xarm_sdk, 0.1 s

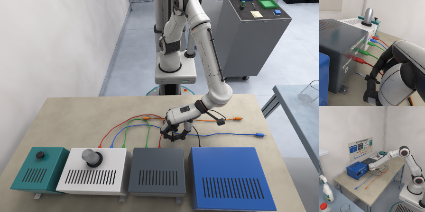R 668 5 896, 37 -26 -89, 0 -96 28, 0, tips 25 52 154, 26 80 156, 9 64 89, -15 61 79, -32 60 72. Base. Camera 955 -2 1564, -58 -7 -81, -3 100 -6
arm.set_servo_cartesian([668.1, 4.7, 895.6, 162.3, -20.6, 6.5])
arm.set_gripper_position(0)
arm.move_thumb(24.7, 51.5, 154.0)
arm.move_index(25.9, 79.8, 156.3)
arm.move_middle(9.4, 63.6, 89.3)
arm.move_ring(-14.7, 61.2, 79.3)
arm.move_little(-31.7, 59.9, 72.2)
base.move(0.0, 0.0, 0.0)

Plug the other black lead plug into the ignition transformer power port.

arm.set_servo_cartesian([668.0, 4.7, 895.7, 162.3, -20.6, 6.4])
arm.set_gripper_position(3)
arm.move_thumb(29.6, 69.6, 145.0)
arm.move_index(28.9, 63.1, 147.0)
arm.move_middle(9.4, 63.7, 89.5)
arm.move_ring(-14.5, 61.2, 79.2)
arm.move_little(-30.9, 59.4, 72.6)
